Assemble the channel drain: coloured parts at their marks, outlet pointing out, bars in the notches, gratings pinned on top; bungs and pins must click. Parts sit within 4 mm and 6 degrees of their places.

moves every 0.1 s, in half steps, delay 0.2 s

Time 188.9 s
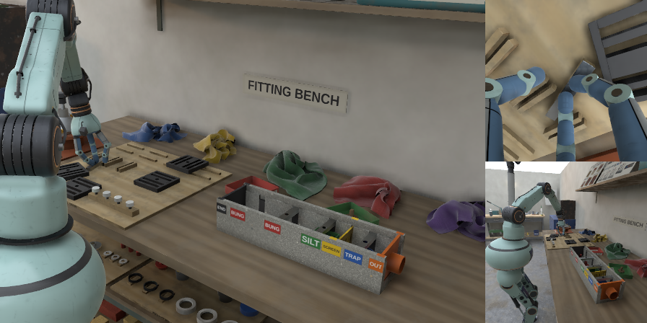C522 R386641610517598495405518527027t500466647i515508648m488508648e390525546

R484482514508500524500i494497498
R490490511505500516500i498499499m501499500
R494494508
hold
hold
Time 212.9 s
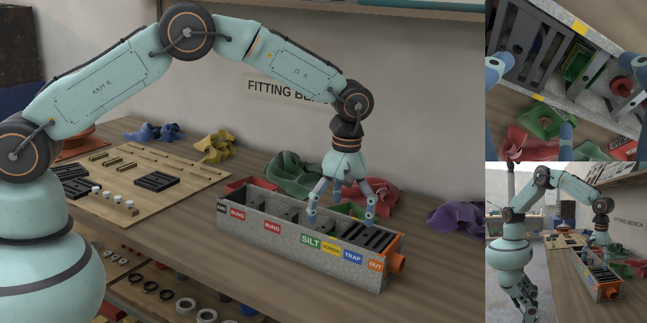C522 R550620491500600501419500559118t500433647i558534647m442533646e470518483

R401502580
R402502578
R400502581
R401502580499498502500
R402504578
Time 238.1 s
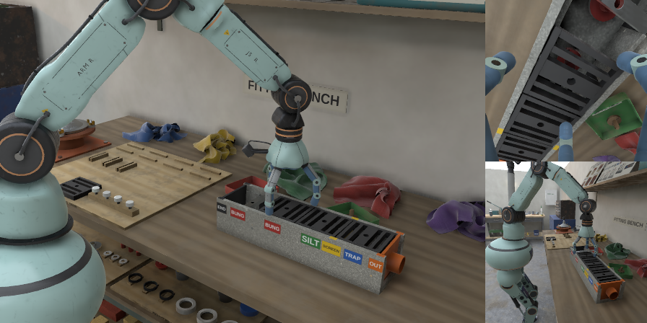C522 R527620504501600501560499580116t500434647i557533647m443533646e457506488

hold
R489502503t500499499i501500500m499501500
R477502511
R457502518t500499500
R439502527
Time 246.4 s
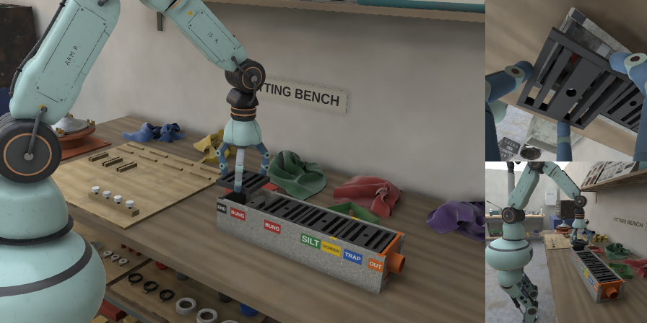C522 R505617521498600500581501442095t500453647i553526647m447526647e444499494

R503516499
hold
hold
hold
R499498502
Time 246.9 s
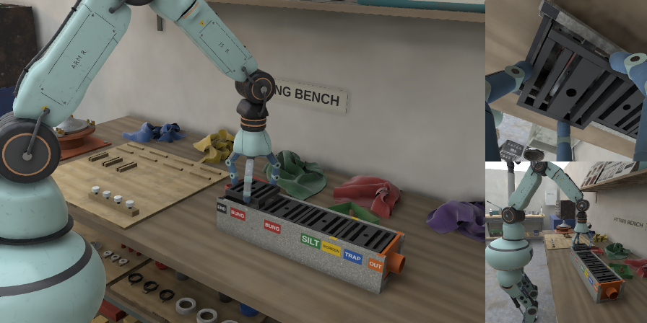C522 R508621521499600499580500440095t500453647i553527647m447526647e447501495

R499502506498502499500
R498504508
R498504504
R500504500
R500504500
R500506500
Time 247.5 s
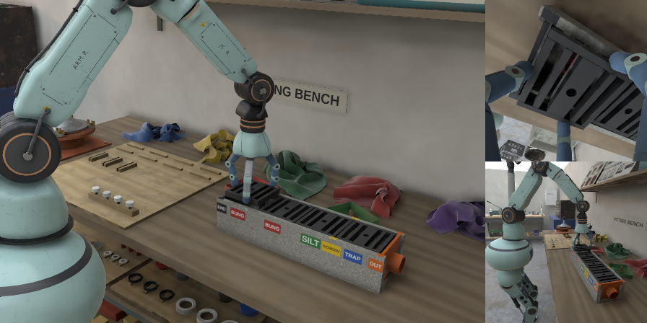C522 R507623522499600499580500440095t500453647i553527647m447526647e448502496

R498506499
R498504499
hold
hold
R500496500
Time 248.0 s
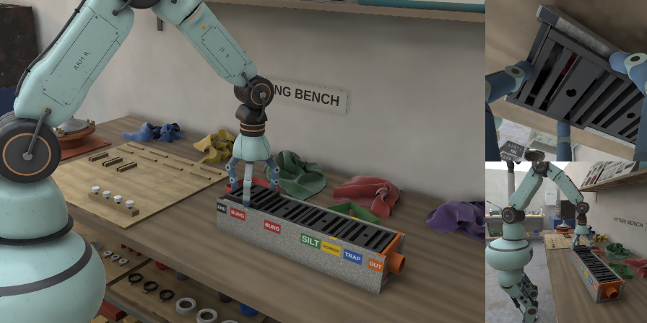C522 R507625522500600499580500440095t500453647i553527647m447526647e449503496

hold
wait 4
R500500500t500507499i463487494m537487494
Rt500501500i497499500m503499500
Rt500498500i502501500m499501500
Rt500497500i503503500m498503500
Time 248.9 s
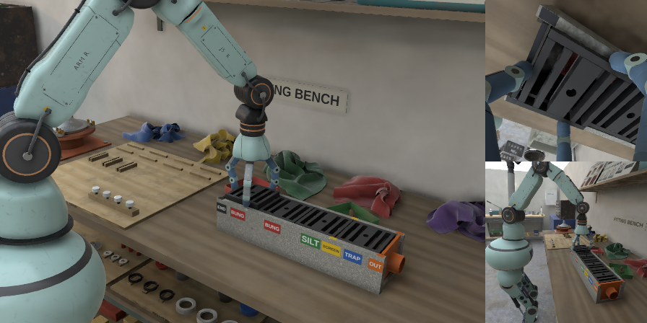C522 R507625522500600499580500440095t500452647i553526647m446525647e449503496

Rt500486500i507506500m493506500
Rt500483500i507506500m493507500
Ri502504500m498504500
Ri497501500m502501500
hold
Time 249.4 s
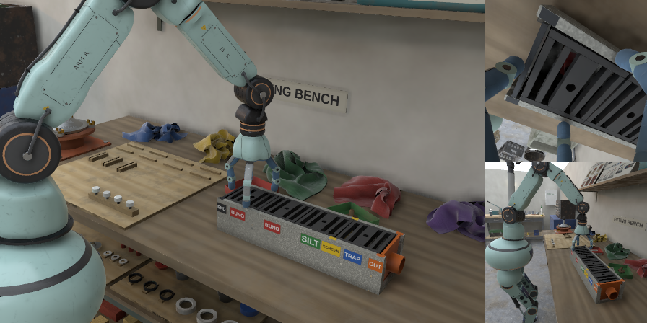C522 R507625522499600499580500440118t500436647i560533647m440533647e449503496

Ri498500500m502500500
R500496500
R500486500
R500476500
R500474500
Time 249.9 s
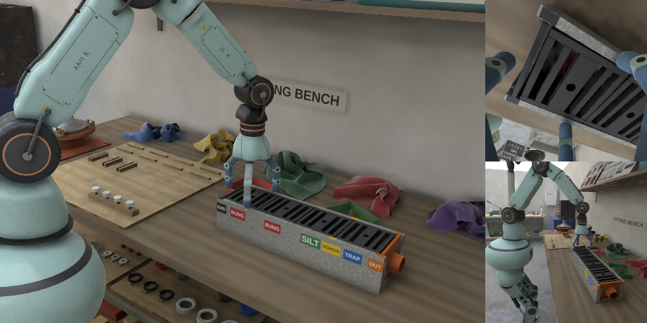C522 R507623522499600499580500440116t500434647i557533647m442533647e448502496

R500480500
hold
R500498500
hold
hold
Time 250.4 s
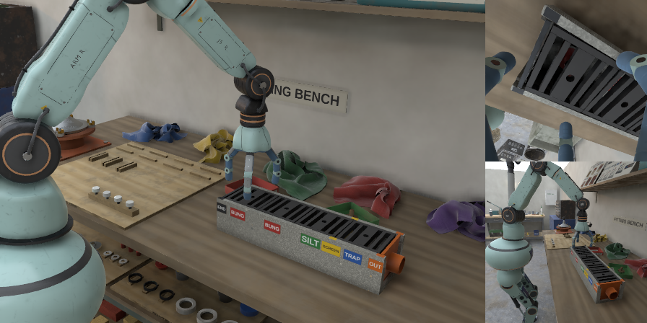C522 R507619522499600499580500440116t500434647i557533647m443533647e446501495

R489500503t500510500i491495500m509496500
R478500507t500511500i490495500m510495500
R457500514t500509500i491495500m509495500
R436502519t500505500i490494500m509494500
R413502525t500504500i490494500m510494500
R397504530t500505500i490494500m510494500
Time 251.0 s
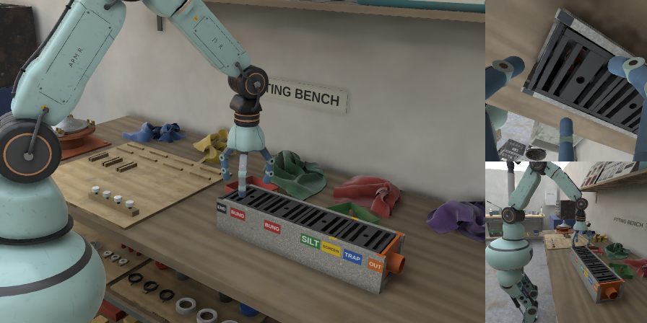C522 R498619525500600499580499440092t500445647i546527647m454527647e441498496

R389504533t500507500i490494500m510494500
R383504535t500508500i489494500m511494500
R381502536t500511500i489494500m511494500
R383502535t500512500i489494500m511494500
R381504536t500513500i490494500m511494500
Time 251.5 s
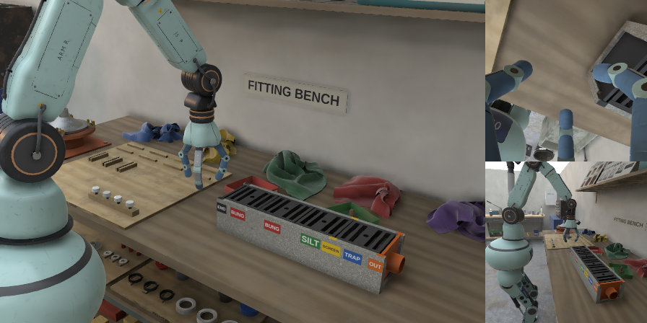C522 R468620534500600498580499440060t500456647i530517647m470518647e426491496

R381504536t500513499i495497499m505497499
R383504537t500510499
R381506536t500509497i487492495m513492495
R383510535t500504500i498499500m502499500
R383512537504498502500t500509497i489494495m511494495
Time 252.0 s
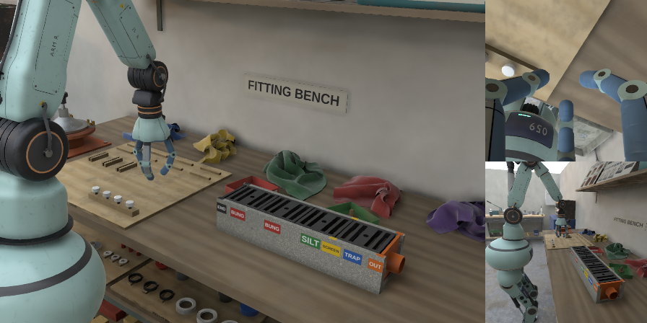C522 R438621543501600498580498440035t500473646i521512646m479512646e414489497

R387516537t500521491i478487486m522487486
R391520532501500503500t500499501i505503502m495503502
R417528527m488507506
R443534520
R471532512t500496502
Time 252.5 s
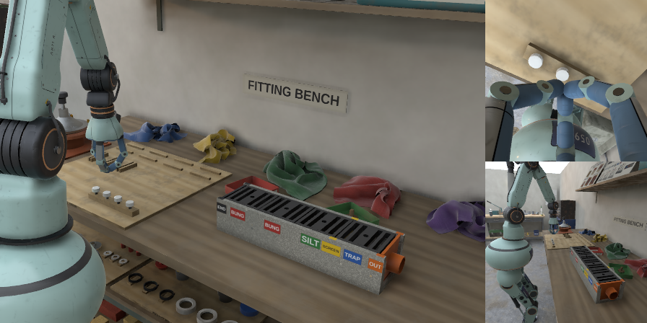C522 R408625552501600499580499441010t500484643i510505642m489505642e406491505

R491526504
R500514500
hold
R500500500
hold
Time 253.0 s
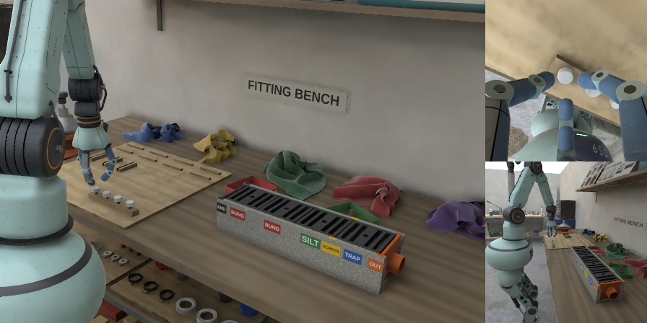C522 R402632554500600499580500440030t500477647i520512646m480511646e405493511

hold
R500506500
R498514499
R497524501
R497530501
R500528500
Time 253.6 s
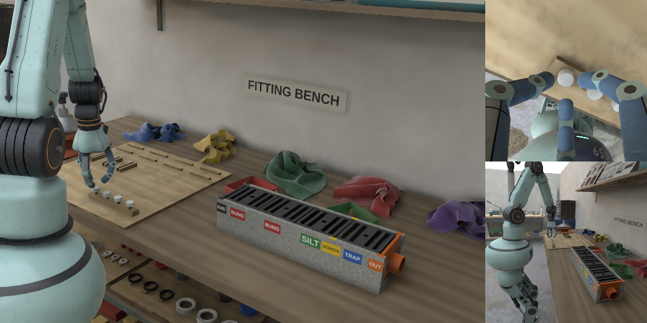C522 R402636554500600499580500440030t500477647i520512646m480511646e405495514

R500518500
R500508500502500501500
R500502500
hold
hold
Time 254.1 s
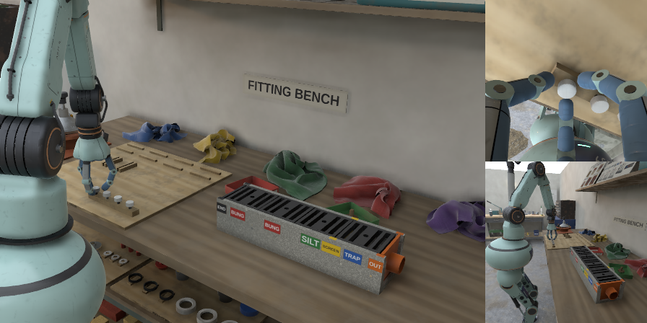C522 R402639554499600500580500441030t500477647i520512646m480511646e405497518

Rt500505500i496498500m504498500
hold
Rt500505500i496498500m504498500
Rt500505500i496498500m504498500
Rt500505500i496498500m504498500
Rt500505500i496497500m504497500
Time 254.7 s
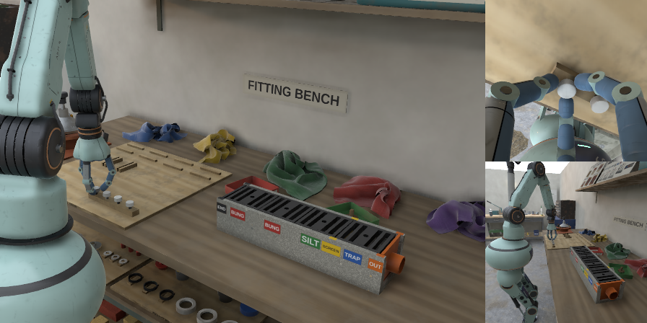C522 R402639554499600500580500440019t500483647i516509647m485509647e405497518

Rt500503498i496497498m504497498
Rt500509495i488493493m512493493
Rt500515491i481489487m519489487
Rt500516491i481489487m519489487
R500494500i481489488
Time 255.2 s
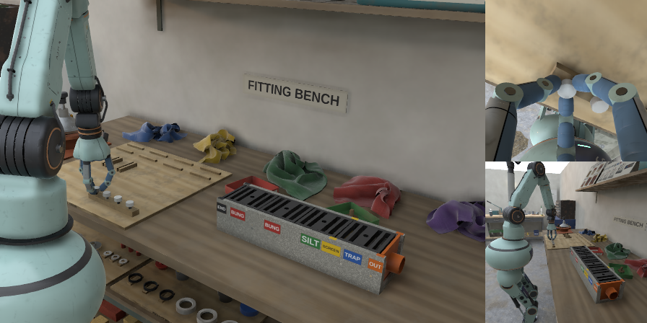C522 R402639554499600500580500440014t500486646i514508646m487508646e405497518

R500484500t500515492
R504468497
R513450493
R536436482
R566436468
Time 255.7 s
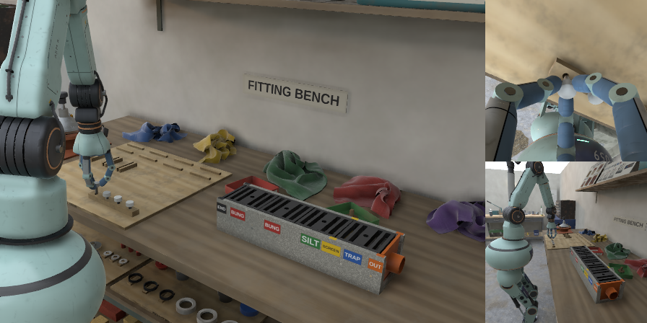C522 R403632553499600500580500441014t500486646i513508646m487508646e405493511

R589446458
R602456453
R609466450
R611472449
R614478448
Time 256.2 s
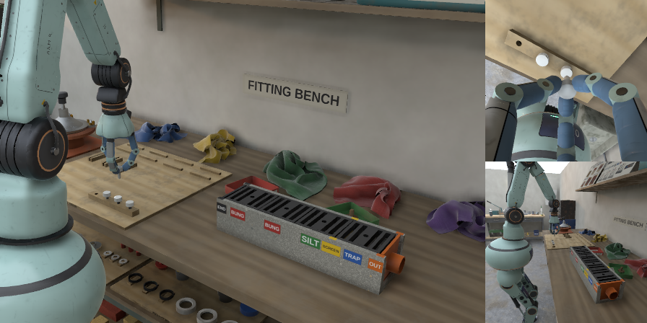C522 R430617541499600501580502440014t500486646i513508646m487507646e410486491

R614482448
R614486448497500496500
R616488449
R614490448
R618490446
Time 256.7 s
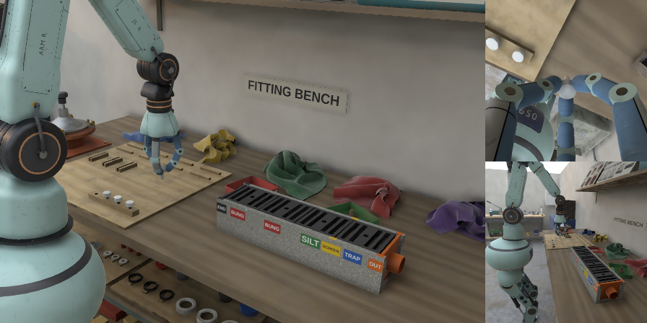C522 R458613528499600501580501440014t500486646i513508646m487507646e415486487

R618492446
R615494446
R614496448
R617496447m519491488
R614498448
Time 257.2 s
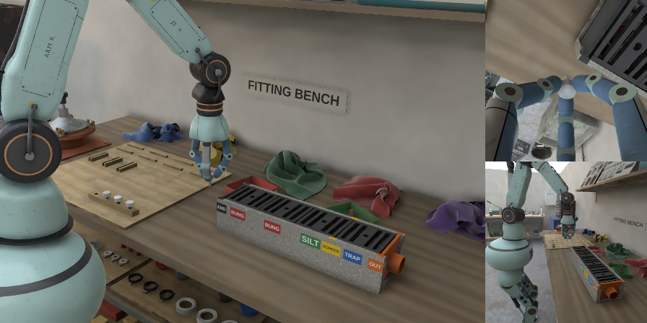C522 R489611513499600501580501440014t500486646i513508646m487507646e429490487

R618498446
R614498448
R614498448
R617498447
R614500448
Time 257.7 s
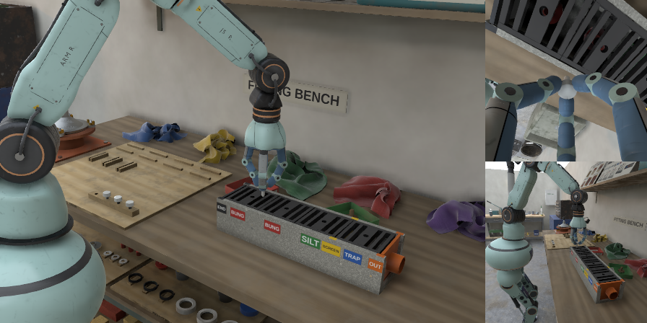C522 R520610498499600500580501440014t500486646i514508646m487508646e449499485

R615502446
R614502448
R613506450
R608510452
R592516457
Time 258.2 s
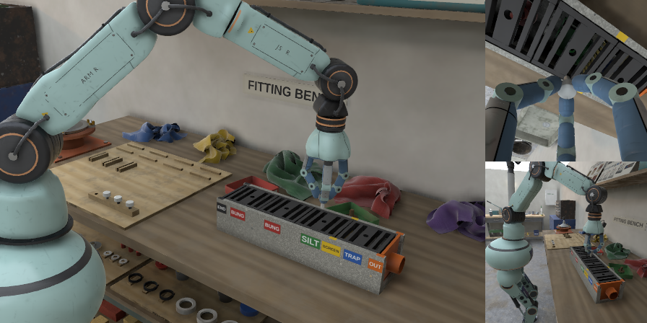C522 R552610483499600500580501440014t500486646i514508646m487508646e471517479

R571522467
R546526481
R522526493
R505518498
R500508500
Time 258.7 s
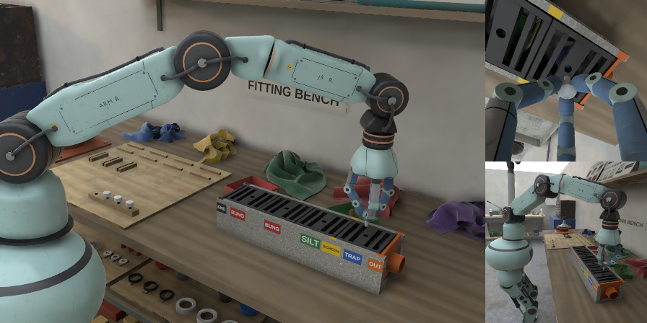C522 R568616476499600500580501440014t500486646i514508646m487508646e483537474

hold
hold
R497506501
R497514501
R497522501501500498500
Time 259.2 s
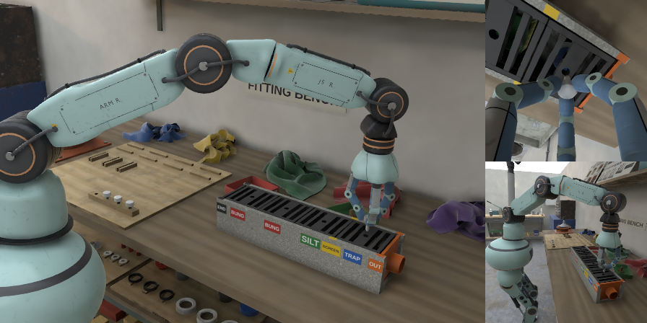C522 R568617476500600500580500440014t500486646i514508646m487508646e483536474

R498526499m518490489
R500524500
R500526500501500498500
R500522500
R500516500
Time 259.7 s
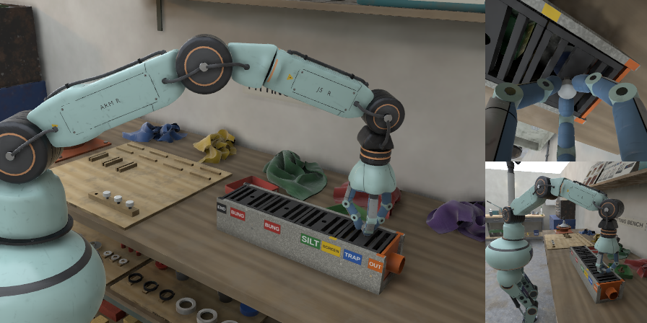C522 R568624476501600501580499440014t500486646i514508646m487508646e483537474

R500516500
hold
hold
hold
R500510500t500507497i490494495m510495495
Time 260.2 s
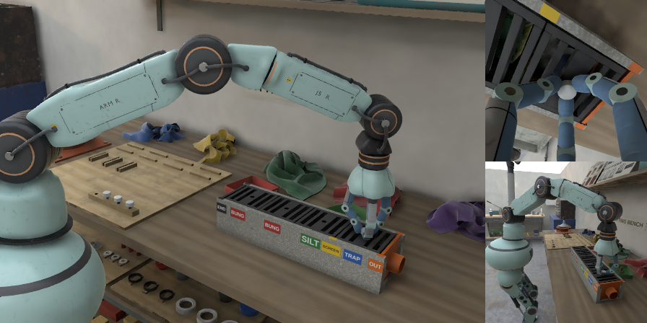C522 R568625476502600501580499440015t500486646i514508646m486508646e483537474

R500508500t500499500i499500500m501500500
R500506500t500498500i502501500m498501500
R500504500t500496500i503502500m497502500
R500502500t500496500i503502500m497502500
R500498500
Rt500499500m497502501
R500496500m499501500
R502490501t500498500m499500500
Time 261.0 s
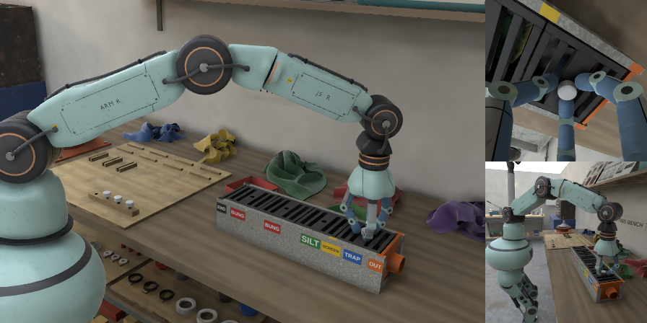C522 R568625476501600501580499440024t500481646i518511646m483510646e483537474

R502486501499500502500i501500500m499500500
R502486501498500504500
R500486500
R500492500
Rt500499500
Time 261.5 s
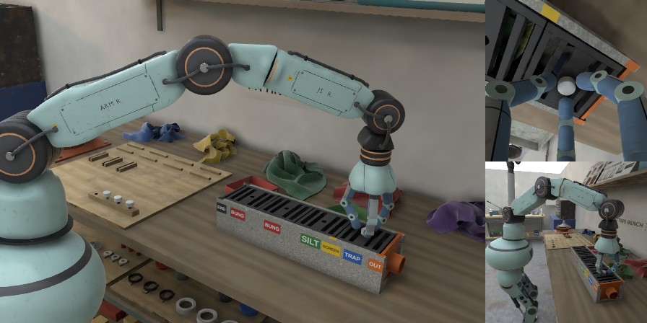C522 R568622476500600500580500440027t500479646i519511646m482511646e484538474

hold
hold
Rt500504500i496498500m503498500
hold
Rt500504500m503498500
Rt500504500i496498500m504498500
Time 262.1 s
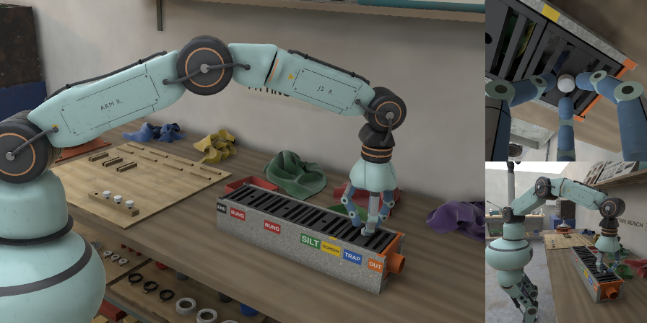C522 R568621476500600500580500440022t500481646i516510646m483509646e484538474

Rt500504500i496498500
Rt500504500i496498500m504498500
Rt500504500i496497500m504498500
Rt500504500i496497500m504498500
Rt500504500i496497500m504498500
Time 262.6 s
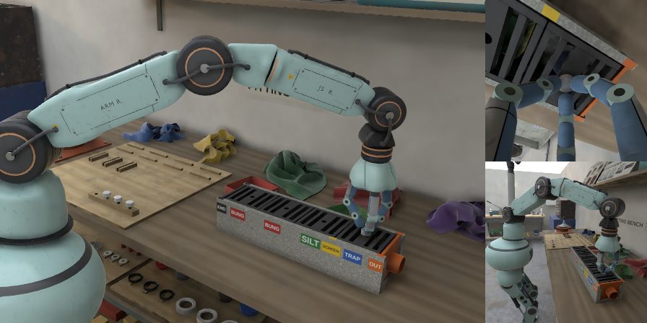C522 R568621476500600500580500440010t500487646i511507646m488507646e484538474

Rt500504500i496498500m502499500
Rt500504501i500500499m499500500
Rt500504500i500500499
Rt500500499i497498499m502499499
R500504500t500504497i491495496m509495496
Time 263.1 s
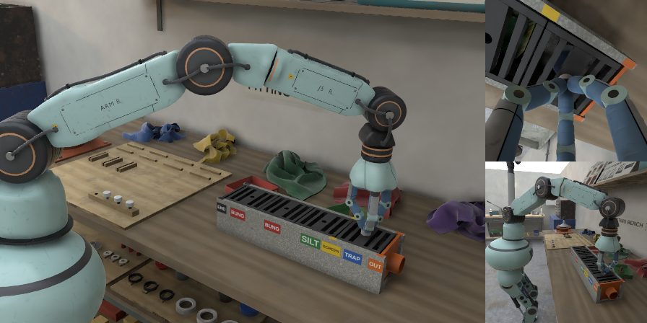C522 R568621476500600500580500440004t500493647i509505647m489506647e484537474

R500506500t500504497i490495496
R498512499t500505498i491495495m508496496
R498516499t500506497i491495495m508496496
R498516499i490494495m509495495
R501500498500500500500t500507496i489494494m509495494
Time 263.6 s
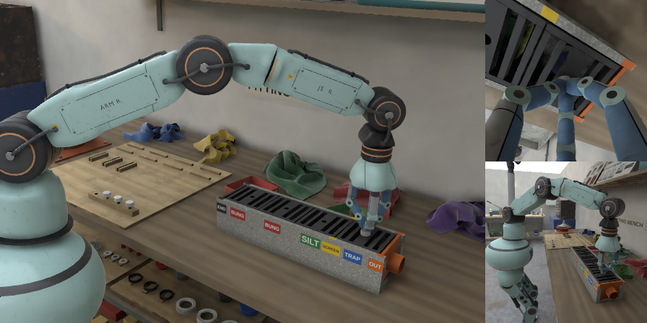C522 R568621476501600500580500440000t500493646i506504646m493504645e484537474

Rt500508496i488493493m510494494
R500502500t500509495i487493492m511494493
Rt500510495i486492491m512493492
Rt500510494i485491490m513492491
Rt500510494
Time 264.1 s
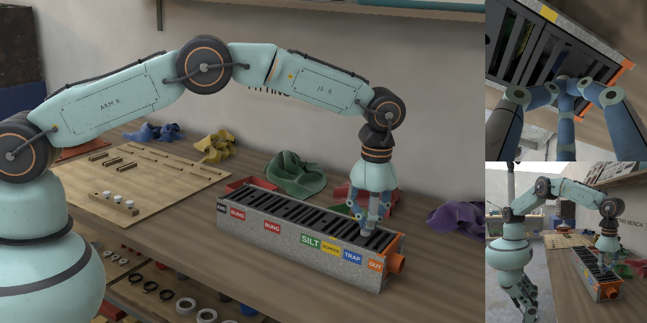C522 R568621476501600500580499440000t500494645i506504646m494504645e483537474

R500500500499500502500t500503498i493496496m505497497
R501502503t500500499i498499499m501500500
R502506501t500500499m501500499
R500512500t500502501i498499501m502500501
R500516500t500502501
R500522500t500502501
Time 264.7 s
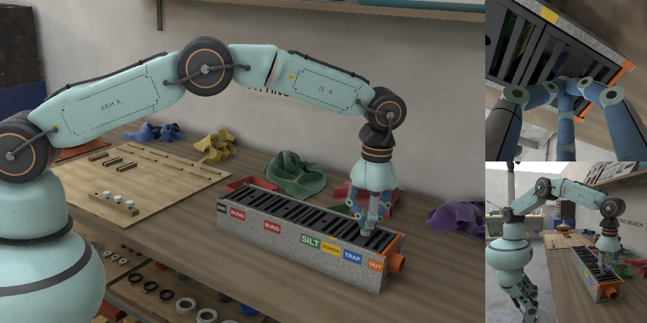C522 R569622476500600500580500440000t500492645i507504646m493504645e484538474

R500528500m503498501
R501532498t500511494i482489488m514491491
Rt500527480i464479465m532481469
Rt500539465i454473439m541475445
R500522500t500538464i454473437m541475443
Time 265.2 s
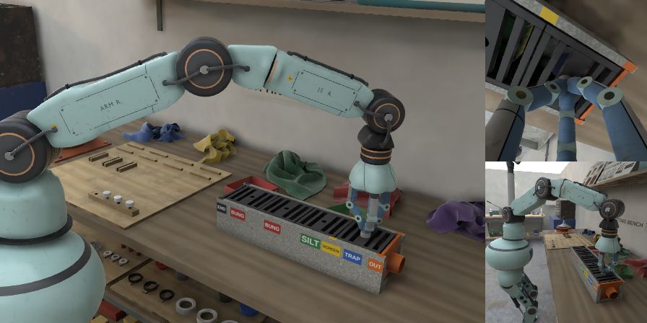C522 R568623476501600500580499440000t500494646i507504648m495504646e484539474

Rt500537465m541475445
R498518499t500535468i456474442m539475448
R496508498t500522482i467481466m528481470
R494490499t500497497i495496492m502496494
R487464503t500482502i513507499m485506501
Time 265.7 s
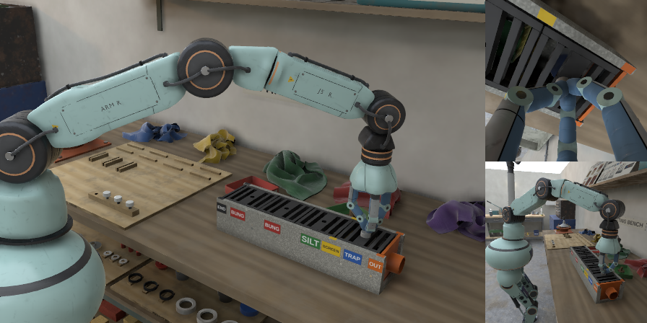C522 R569623476500600500580500440000t500495644i506503647m496504645e484539475

R472440510t500483503i514508501m485508503
R443444525t500487503
R417460539
R400486546i502502500
R388504548
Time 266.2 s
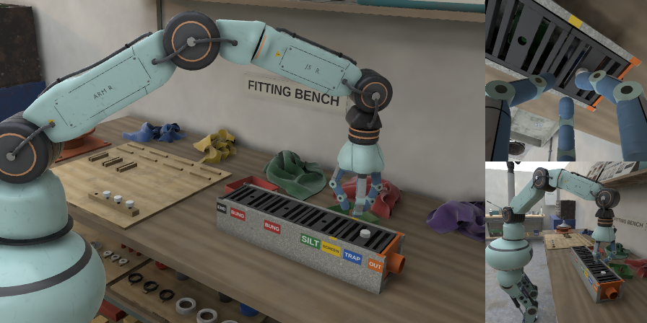C522 R554611483501600500580499440029t500477647i520511647m481511647e474521478

R385512549m499500500
R383512553
R384512551
R385514549
R387514550
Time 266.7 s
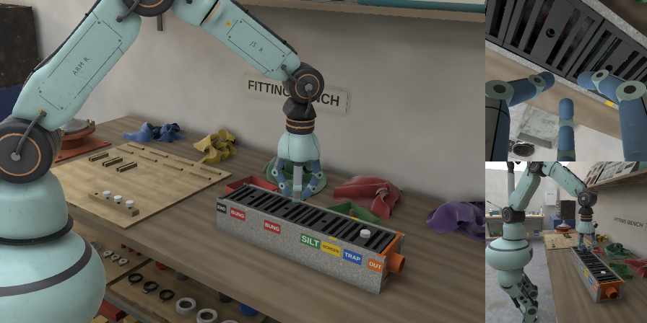C522 R522614497501600499580499440030t500477647i520512646m480512647e453502484

R387512550
R384512551
R387512550
R384512551
R384512551
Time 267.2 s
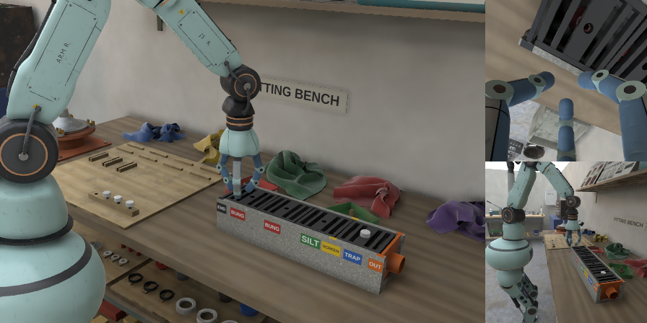C522 R494617510501600499580499441030t500477647i520512646m480512647e435493488

R384514551
R387512550
R386512552
R386512552
R386512552
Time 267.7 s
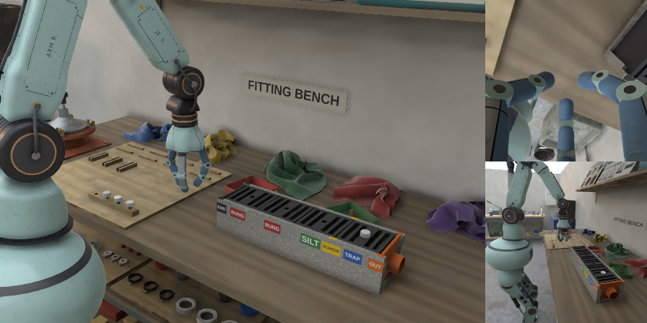C522 R459621525501600499580499441030t500477647i520512646m480512647e421488490

R385512554
R386512552
R386512552
R388514553
R399518547
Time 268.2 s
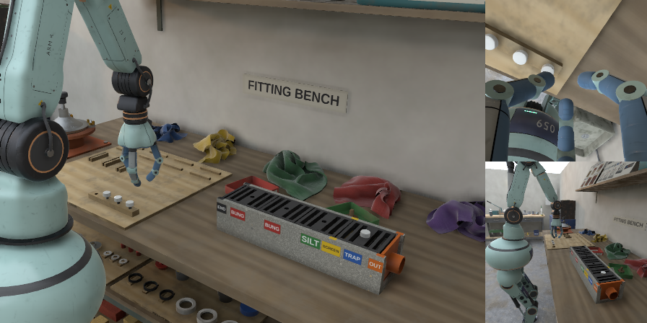C522 R430623538501600499580498441030t500477647i520512646m480512647e412487495

R419524540
R442530529
R472530515
R493524505501500503500
hold
